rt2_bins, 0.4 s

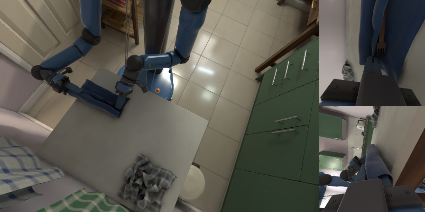R 511 -120 817, 0 100 -5, 37 -5 -93, 28. L 477 80 812, 81 -1 -59, -59 0 -81, 3. Base. Camera 606 305 1521, -30 -6 -95, -44 89 8

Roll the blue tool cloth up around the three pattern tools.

0 125 128 127 129 88 131 191 134 129 124 128 124 128 255 128 128 128
